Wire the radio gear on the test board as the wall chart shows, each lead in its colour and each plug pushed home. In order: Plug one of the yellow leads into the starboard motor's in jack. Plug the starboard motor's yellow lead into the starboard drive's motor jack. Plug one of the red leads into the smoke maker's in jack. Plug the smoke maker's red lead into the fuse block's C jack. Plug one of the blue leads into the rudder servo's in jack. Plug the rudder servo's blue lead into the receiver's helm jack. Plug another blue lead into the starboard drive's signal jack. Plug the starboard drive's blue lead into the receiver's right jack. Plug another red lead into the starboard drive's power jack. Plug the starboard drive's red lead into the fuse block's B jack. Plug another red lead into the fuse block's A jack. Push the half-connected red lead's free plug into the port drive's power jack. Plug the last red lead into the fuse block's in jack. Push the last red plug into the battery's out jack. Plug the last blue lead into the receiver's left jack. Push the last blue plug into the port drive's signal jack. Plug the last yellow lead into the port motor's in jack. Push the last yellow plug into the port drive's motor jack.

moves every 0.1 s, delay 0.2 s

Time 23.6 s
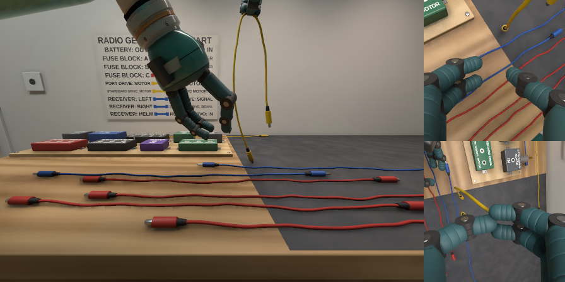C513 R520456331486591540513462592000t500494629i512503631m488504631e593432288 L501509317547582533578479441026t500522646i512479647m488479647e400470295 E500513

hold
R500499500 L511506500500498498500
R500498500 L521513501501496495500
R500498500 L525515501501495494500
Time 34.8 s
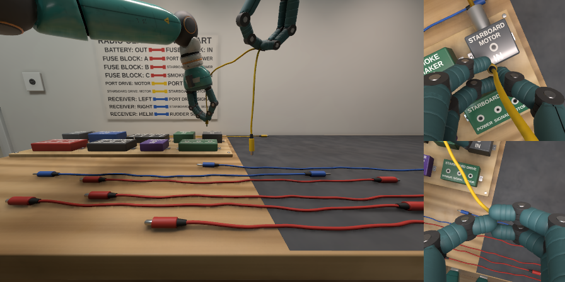C513 R526470334485591539597505526000t500494629i512503630m488504631e601438286 L495507372522593528587494451000t500508645i512488647m488498644e428464305 E500513

hold
L505503506
L509507511t500493497i500515493
L510508511499499499500
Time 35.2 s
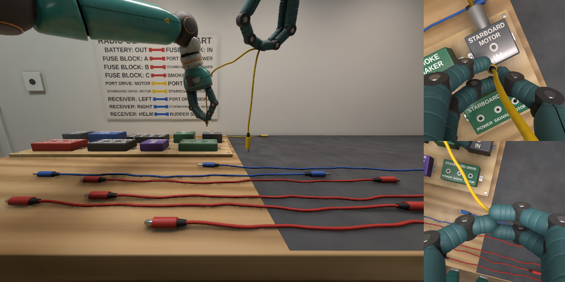C513 R526470334485591539597504526000t500494629i512503630m488504631e601438286 L495507372522593528587494451000t500508645i512488647m488498644e428464305 E500513

L508508509
L505507506
L502506503
L501505501
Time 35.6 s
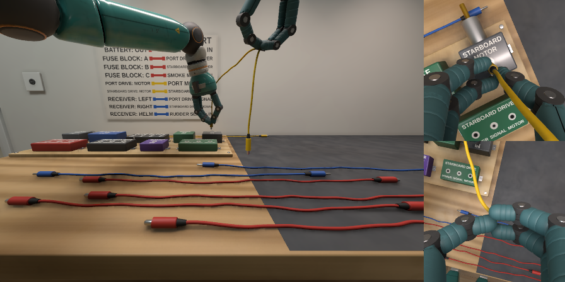C513 R526470334485591539597504525000t500494629i512503630m488504631e601438286 L499511376523593527587492452000t500508646i512489647m488498644e435465306 E500513

L500505501
L500505500
L500505500
hold
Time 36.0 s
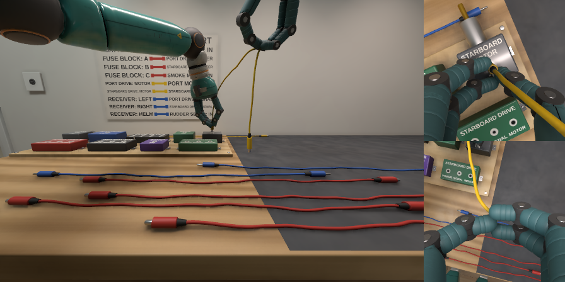C513 R526470334485591539597504526000t500494629i512503630m488504631e601438286 L500513377523593527587492452000t500508646i512489647m488498644e437467306 E500513

hold
hold
hold
hold
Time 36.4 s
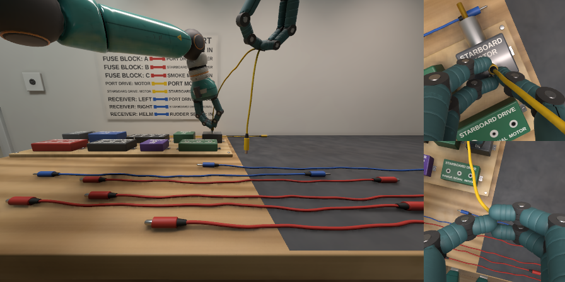C513 R526470334485591539597504526000t500494629i512503630m488504631e601438286 L500514377523593527587492452000t500508646i512489647m488498644e436467306 E500513

hold
hold
hold
hold
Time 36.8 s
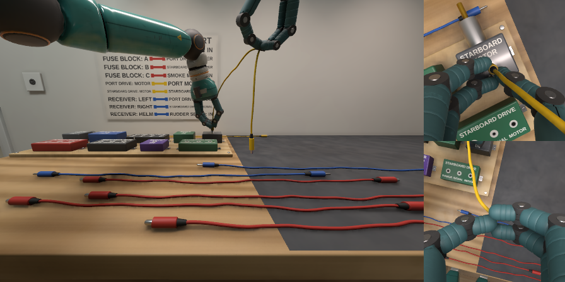C513 R526470334485591539597505526000t500494629i512503630m488504631e601438286 L500514377523593527587492452000t500508646i512489647m488498644e436467306 E500513

hold
hold
L499501501t500485493i500518492m500507497
Lt500478487i500524488m500512493
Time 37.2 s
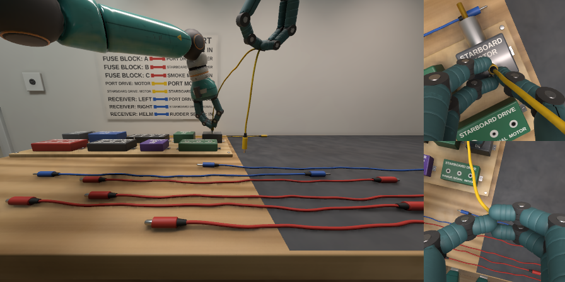C513 R526470334485591539597505526000t500494629i512503630m488504631e601438286 L500514377523593527587492452000t500508646i512489647m488498644e436467306 E500513

Lt500477487i500524487m500512493
L500504501i500525487m500511494
L500506501i500526487
L500509500
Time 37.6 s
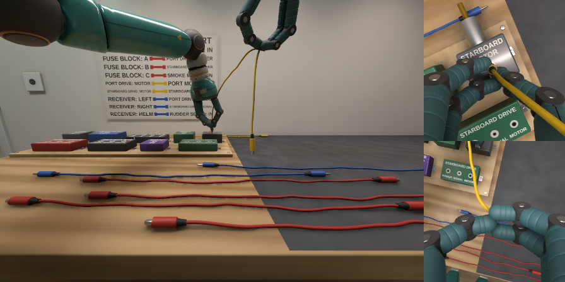C513 R526470334485591539597505526000t500494629i512503630m488504631e601438286 L500514377523593527587492452000t500507645i512489647m488502642e436467306 E500513

L499511500
hold
L499509500
hold
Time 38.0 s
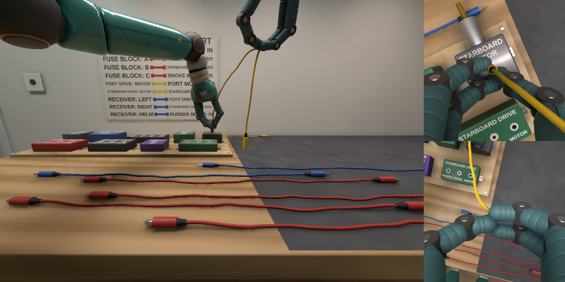C513 R526470334485591540597504526000t500494629i512503630m488504631e601438286 L500515377524593528587492452000t500507645i512489647m488502642e436468306 E500513

hold
hold
hold
hold
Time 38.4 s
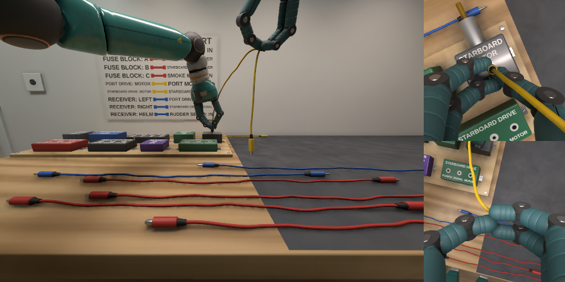C513 R526470334485591540597504526000t500494629i512503630m488504631e601438286 L500515377524593528587492452000t500507645i512489647m488502642e436468306 E500513

hold
hold
hold
hold
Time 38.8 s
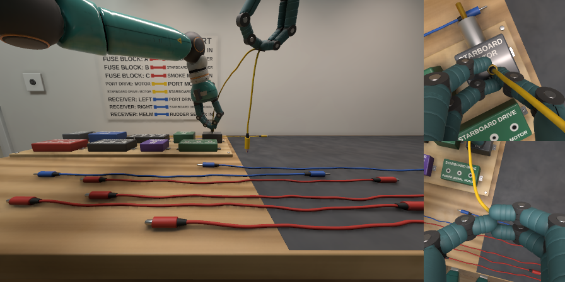C513 R526470334485591540597504526000t500494629i512503630m488504631e601438286 L500515377524593528587492452000t500507645i512489647m488502642e436468306 E500513

hold
hold
hold
L498509501
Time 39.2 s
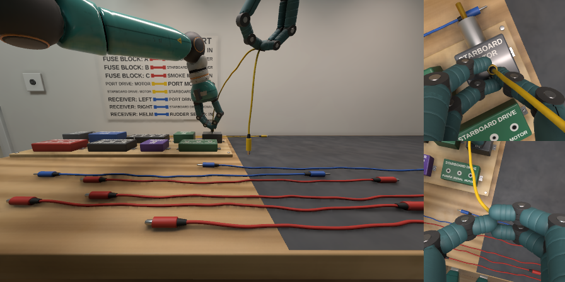C513 R526470334485591540597504526000t500494629i512503630m488504631e601438286 L500515377524593528587492452000t500507645i512489647m488502642e436468306 E500513

L497509502
hold
L497509501
hold
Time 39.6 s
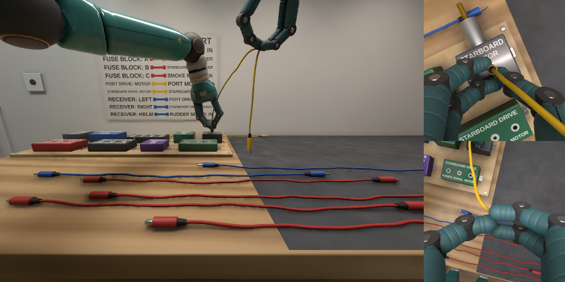C513 R526470334485591540597504526000t500494629i512503630m488504631e601438286 L500515378524593528587492452000t500507645i512489647m488502642e436468306 E500513

hold
hold
L499509500
hold
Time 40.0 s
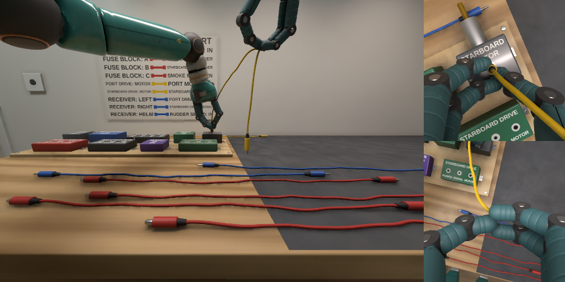C513 R526470334485591540597504526000t500494629i512503630m488504631e601438286 L499515378524593528587492452000t500507645i512489647m488502642e436468306 E500513

L500509500
L500509499
Lt500480489i500526486
L499509500
